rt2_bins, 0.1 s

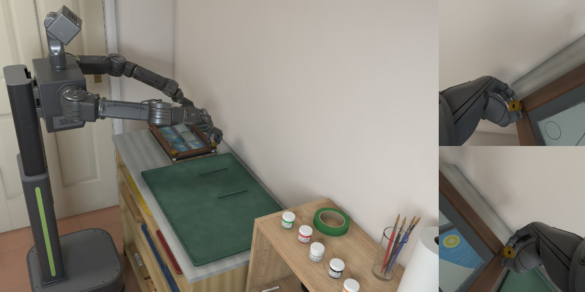R 690 -154 898, 0 0 -100, 98 19 0, 17, tips 12 24 104, 19 54 106, 4 53 106, -8 34 48, -18 34 43. L 686 156 898, 0 0 -100, -98 -19 0, 17, tips 13 -25 104, 20 -55 105, 5 -56 105, -8 -34 48, -18 -34 43. Base. Camera -143 -1773 2000, 40 75 -52, 90 -44 6

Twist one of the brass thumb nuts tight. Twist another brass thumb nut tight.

0 121 128 128 128 128 128 246 128 128 128 128 128 128 128 128 128 128 129 127 128 129 128 121 128 128 128 128 128 246 128 128 128 128 128 128 128 128 128 128 127 127 128 127 127 128 128 128
